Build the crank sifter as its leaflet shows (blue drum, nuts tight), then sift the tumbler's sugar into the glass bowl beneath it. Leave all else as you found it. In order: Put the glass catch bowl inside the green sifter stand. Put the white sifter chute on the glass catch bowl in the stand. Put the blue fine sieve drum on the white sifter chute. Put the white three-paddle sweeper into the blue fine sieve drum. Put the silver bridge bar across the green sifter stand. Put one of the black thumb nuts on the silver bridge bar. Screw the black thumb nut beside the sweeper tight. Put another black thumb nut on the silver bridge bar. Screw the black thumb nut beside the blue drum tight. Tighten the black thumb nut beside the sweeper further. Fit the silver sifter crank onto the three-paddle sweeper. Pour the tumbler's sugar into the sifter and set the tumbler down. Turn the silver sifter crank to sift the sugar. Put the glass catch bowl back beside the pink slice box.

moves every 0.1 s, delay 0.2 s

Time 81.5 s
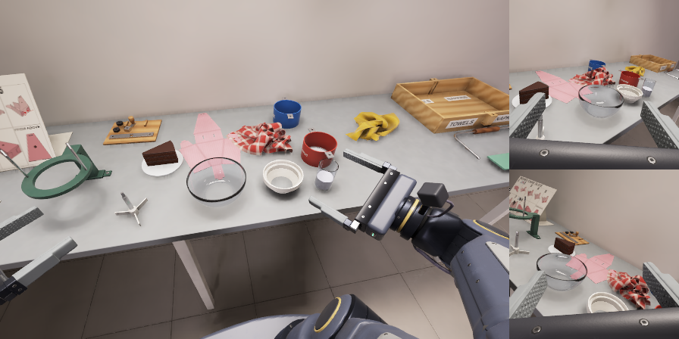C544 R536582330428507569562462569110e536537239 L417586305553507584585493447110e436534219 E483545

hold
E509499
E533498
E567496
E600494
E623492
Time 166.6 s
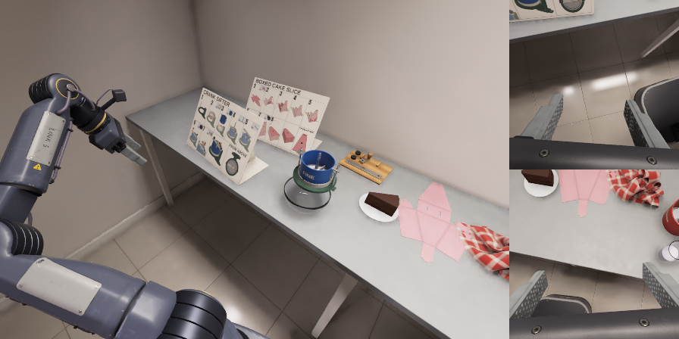C541 R626593284521586546591500458110e619573186 L419604384538589524552500415070e398586300 E535542

B523516508
B531521511
B537525513
B543530516
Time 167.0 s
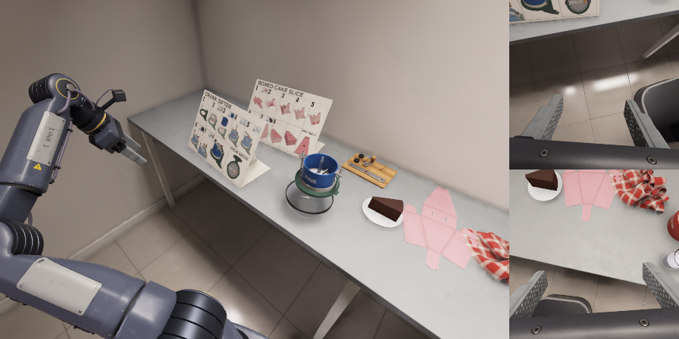C541 R625594285521586546591500458110e619573189 L418604384538589524553500415070e397586302 E535542

B549534518
B552536519
B556538520
B556539520
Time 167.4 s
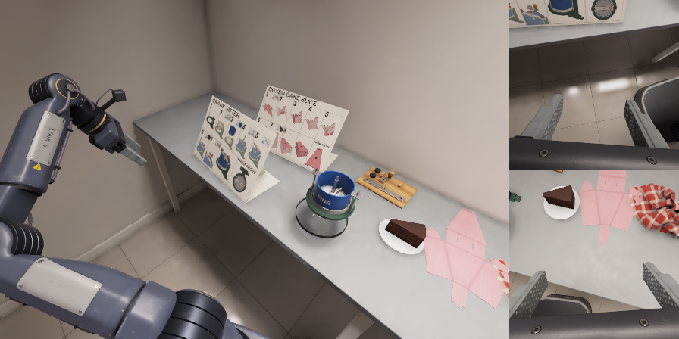C541 R625594285521586546591500458110e619573191 L418604384538589524553500415070e397586303 E535542

B556539521
B555538520
B553537519
B548533517
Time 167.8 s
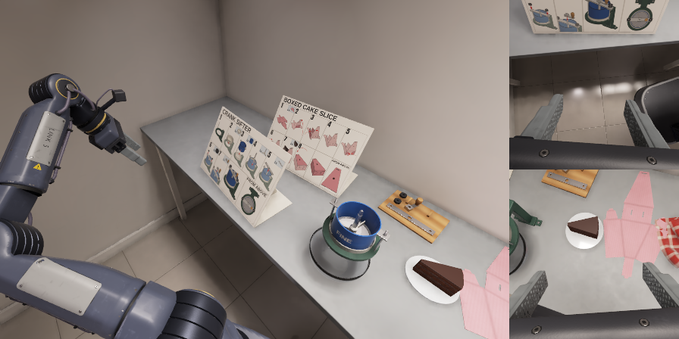C541 R625594285521586546591500458110e619573191 L418604384538589524552500415070e397586303 E535542

B544530517
B539526514
B532522512
B525517509
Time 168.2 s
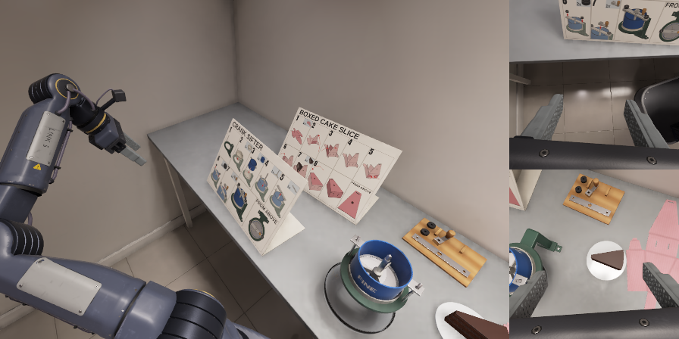C541 R625594284521587546591500458110e619573188 L418604383538589523552500415070e397586301 E535542

B516511506
B508506503
hold
hold
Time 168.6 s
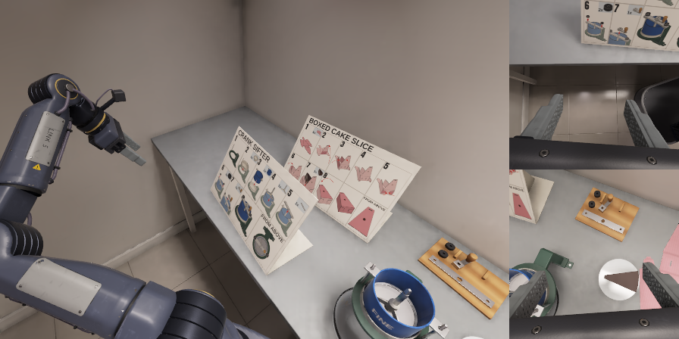C541 R625594284521587546591500458110e618573185 L418604383538589523552500415070e397586298 E535542

hold
hold
hold
hold
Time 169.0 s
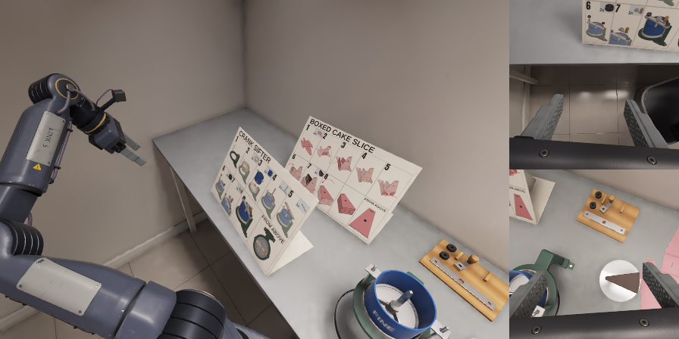C541 R625594285521586546591500458110e618573186 L418604384538589524552500415070e397586300 E535542

R508515508500493500489 L519491498500498500508
R515531518500486500478 L538484497501497499516
R520537522500483500500 L549484496501496499500
R519536521500483500467 L550489496501496499524
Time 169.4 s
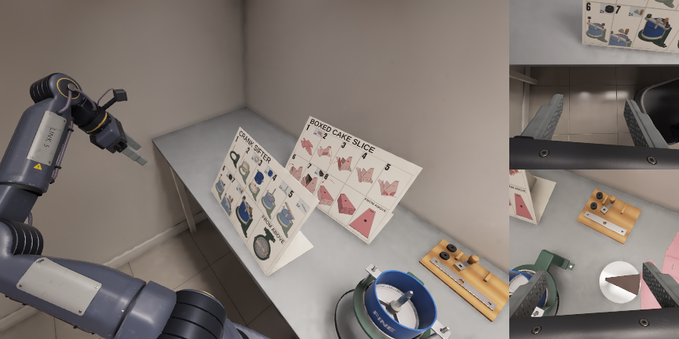C541 R628598287517587547594500465110e623577188 L424602384538589524554500416070e398583299 E535542

R518537521500483500500 L550492497501496499500
R517536521501483500473 L549493497500496499517
R517536520501483500500 L549494496500497499500
R518537520500483499490 L551494496501497499508
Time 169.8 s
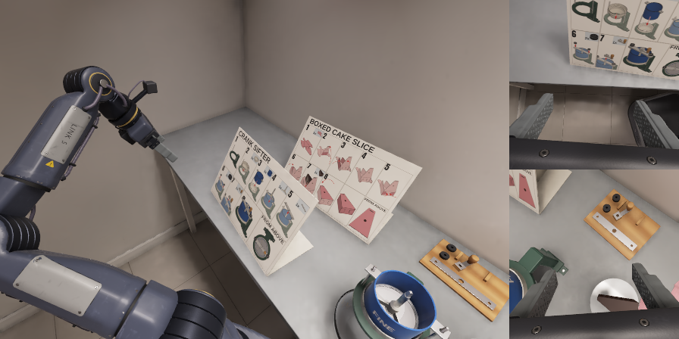C541 R635614297505587549599500490071e631590195 L445598383537589528559500419100e401578300 E535542

R518536520500484499500e514533523 L550494496501496499500
R518536521501484500500 L550495496501496499500e516480507
R518537520500483500500 L550496496501496499500e518479508
R517536519500483499500 L550496496501496498500e520479509
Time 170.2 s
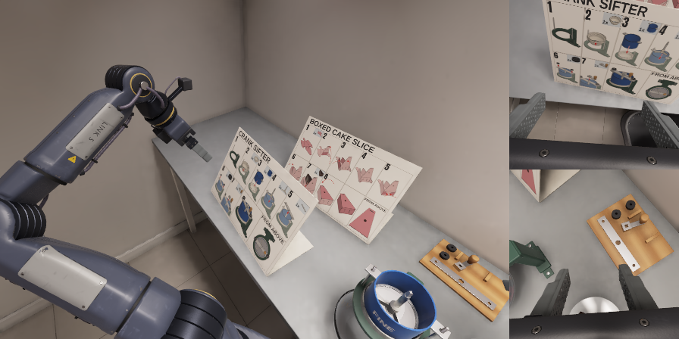C541 R643630306492587549599500515056e637604205 L467595381536588530564500423110e406570303 E535542

R517535519500484499500 L548496496501497498500e522478509
R517536520500484500500 L548496496501497499500
R518536520500483500500 L550496496501496499500
R516534518501484499500 L546497497501496499500
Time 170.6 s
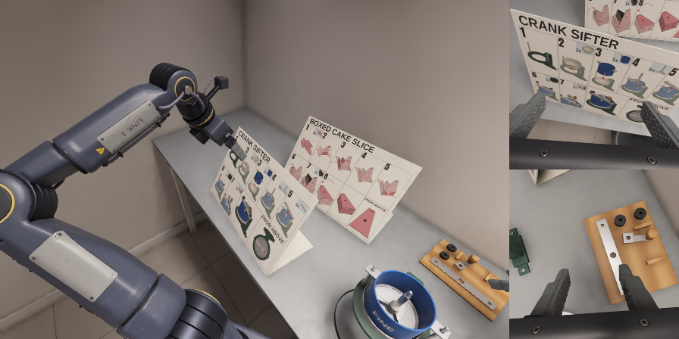C541 R651647315480587545592500539056e640616218 L489594380536587533568500427110e416561307 E535542

R509520511501490499500 L528497497
R503506503
L497499499500500499500
hold
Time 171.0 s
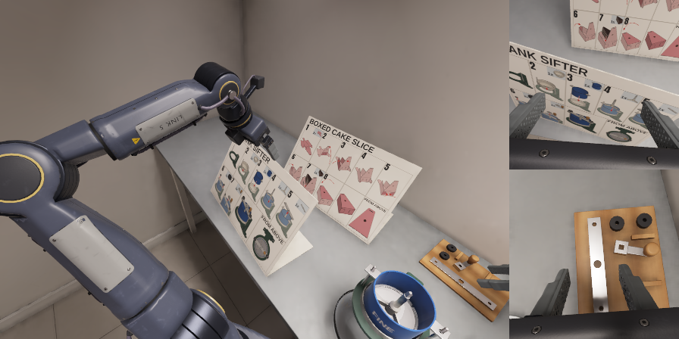C541 R656659322472587541583500556056e638621228 L504593379534587536571501430110e424554309 E535542

hold
hold
hold
R500499499
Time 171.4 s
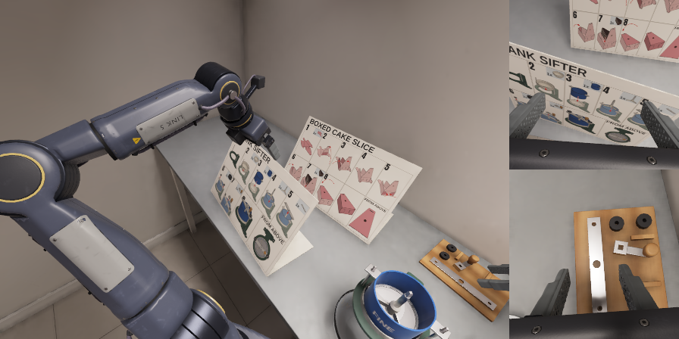C541 R656658322472587541583500556056e639620228 L504593379535587536571500430110e424555309 E535542

hold
R500499500
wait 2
R495516506500501500479
R491532512
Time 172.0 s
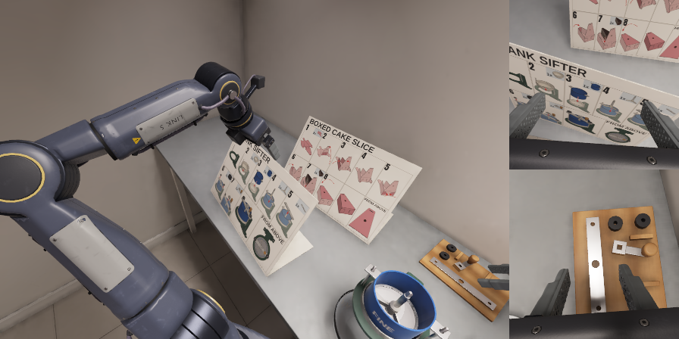C541 R656658322472587541583500556056e639620228 L504593380535587536571500430110e424555309 E535542

R492533511
R496526506
R498518501
R499512499
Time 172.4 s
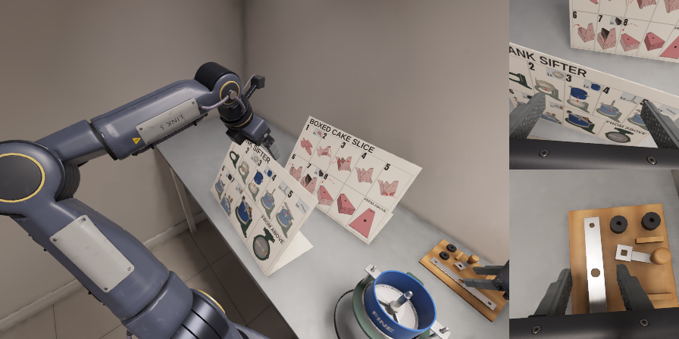C541 R654670326472587541583500555036e638627230 L504593380535587536571500430110e424555309 E535542

R499509499
R500508499
R500504499
hold
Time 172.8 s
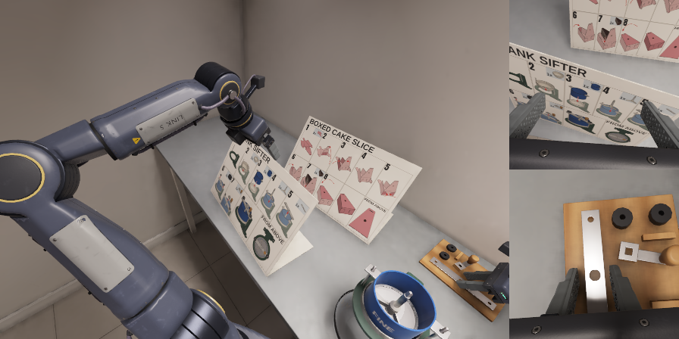C541 R654676326473587541583500555035e638629230 L504593380535587536571500430110e424555309 E535542

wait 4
R499499499
hold
hold
R499499500500500500465
hold
hold
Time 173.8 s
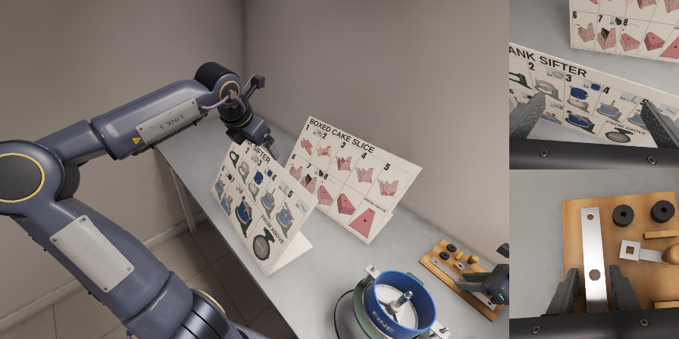C541 R654677326473587541584500555035e638630230 L504593380535587536571500430110e424555309 E535542

hold
R499499499
R498493498
R497486498
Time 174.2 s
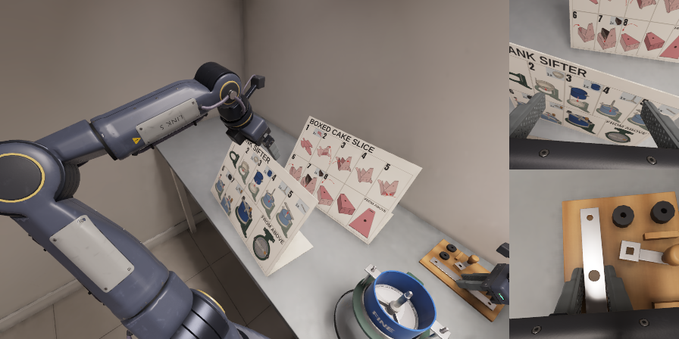C541 R654677326473587541583500555023e638630230 L504593380535587536571500430110e424555309 E535542

R495476498e501492498
R492468497
R482465493499499500500
R472464490
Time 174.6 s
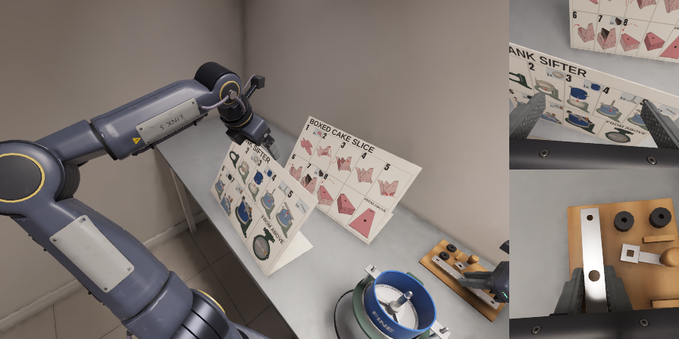C541 R652669326473587542584500555023e638626229 L504594379535587536571500429110e424555309 E535542

R466464488500499500500
R464465488
R462466487500498501500
R463468487e500488491
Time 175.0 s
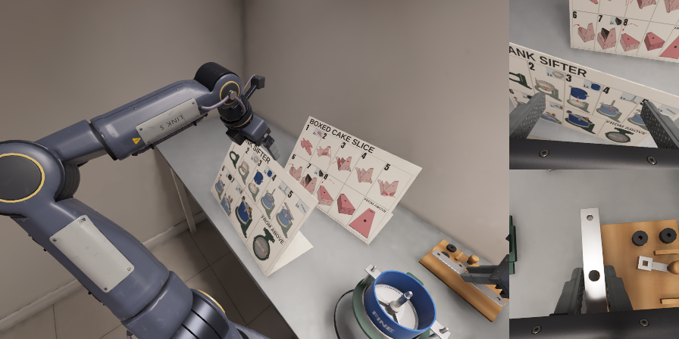C541 R640654321473587541583500556023e639618222 L504594379535587536571500430110e424555309 E535542

R462468487e499486490
R461469487500499500500e499483491 Le502500499
R460469486500498500500
R461470487
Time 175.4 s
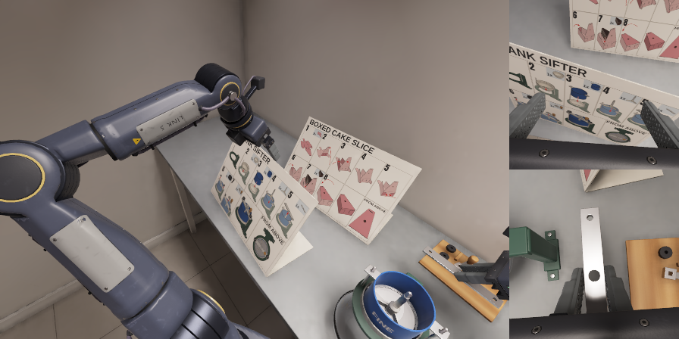C541 R624640316472587540582500557023e639610217 L504593380535587536571500429110e424554309 E535542

R460471487500499501500
R460471487500498501500
R460472486
R458472486e496482502 L500499499
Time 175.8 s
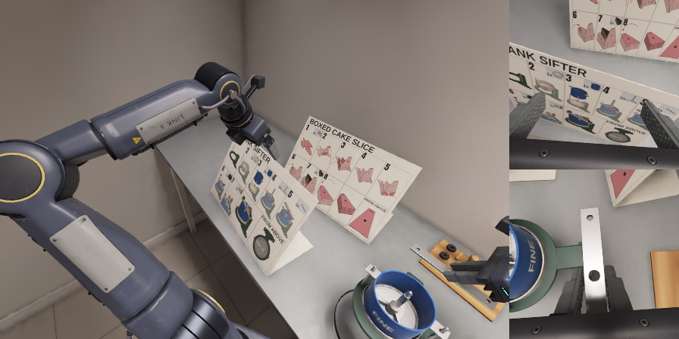C541 R607628311471587540581500558023e638602215 L504593380535587536571500429110e424554309 E535542

R458474486500499500500
R461478486500498500500
R476488491
R491496496
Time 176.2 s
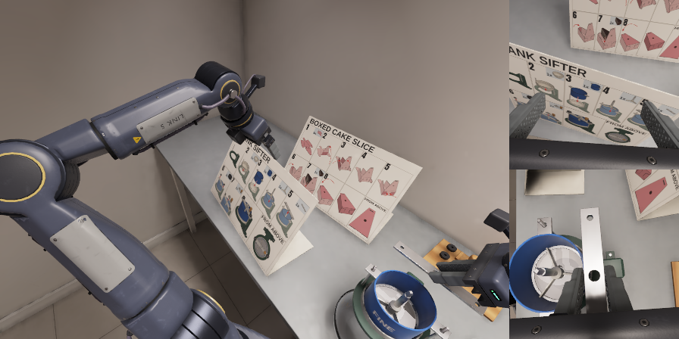C541 R590616305471587539580500560023e636593215 L504593380535587536571500430110e425554309 E535542

R499499499
hold
hold
hold
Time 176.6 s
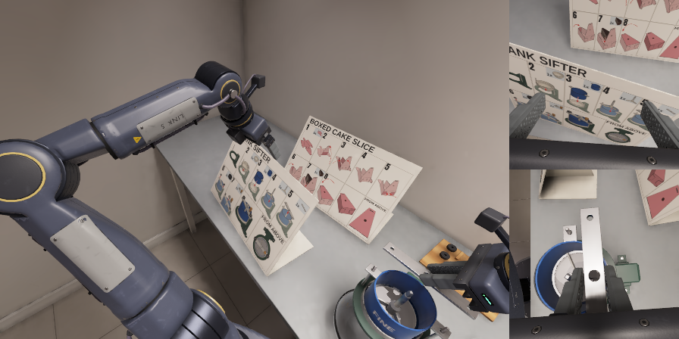C541 R585614303470587539579500561023e636592215 L504593380535587536571500430110e425554309 E535542

hold
R500500499
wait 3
R486503490
R475507481
R479510484
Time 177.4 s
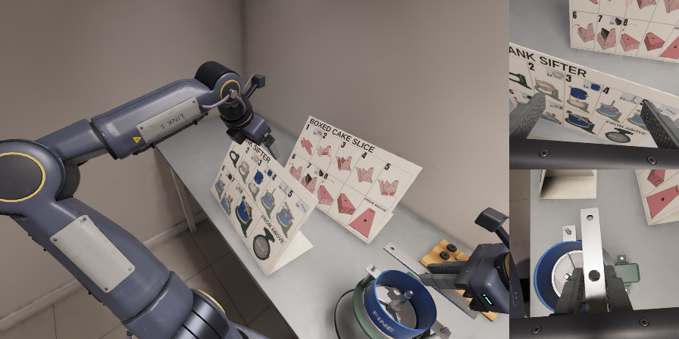C541 R585615303470587539580500561023e635592215 L504593380535587536571500430110e425554309 E535542

R490513491
R497512497500501501500
R499508499
R499503498500500500500
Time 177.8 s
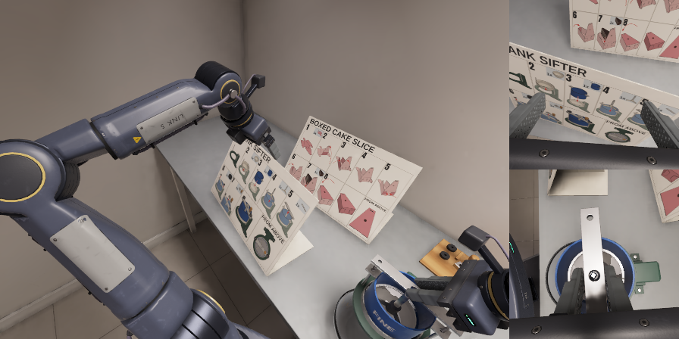C541 R578620298470587539580500561023e636593212 L504593380535587536571500430110e425554309 E535542

R499500499
hold
hold
R500499499
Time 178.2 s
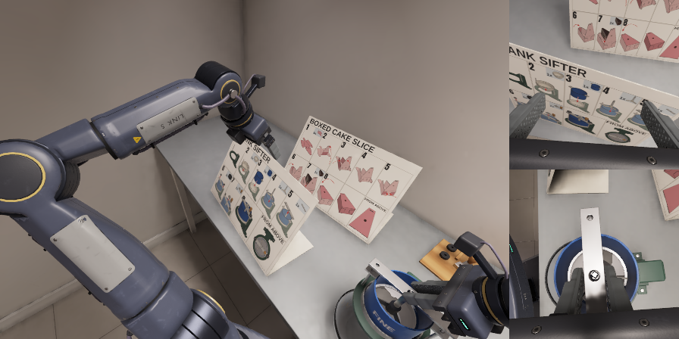C541 R578621298470587539580500560023e636593212 L504593380535587536571500430110e425554309 E535542

R500500499
R500501499
R500502499
R499502499
R499502499
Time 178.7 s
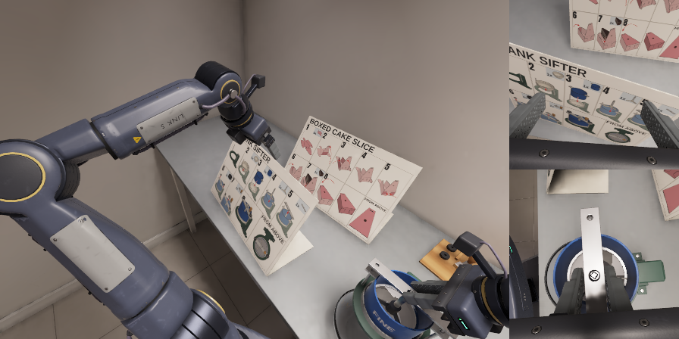C541 R578622298470587539580500560023e636594212 L504593380535587536571500430110e425554309 E535542

R499502499
R500502498
R500502498
R499502499
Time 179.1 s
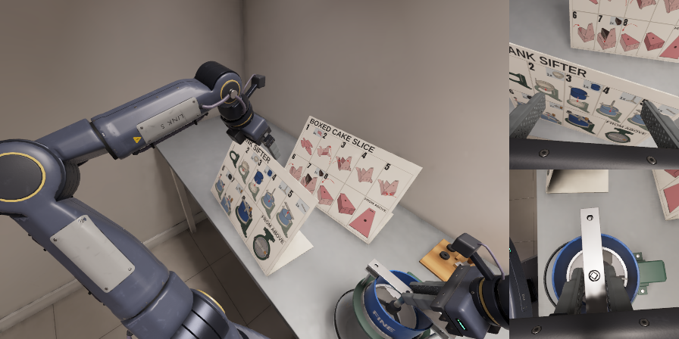C541 R578623298470587539580500560023e636594211 L504593380535587536571500430110e425554309 E535542

R499502499
R500501499
R500501499
R500502499
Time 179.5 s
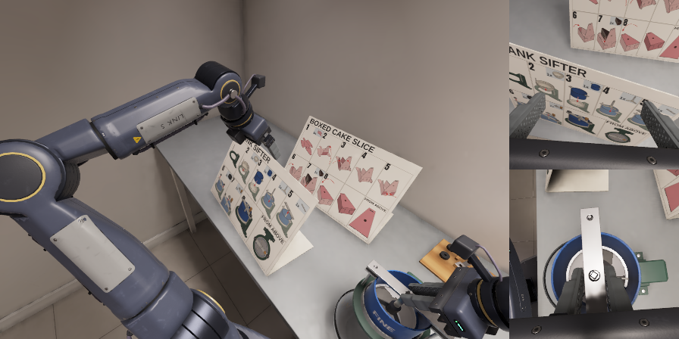C541 R578624298470587539580500560023e636594211 L504593380535587536571500430110e425554309 E535542

R499502499
R499501499
R499501499
R500502499
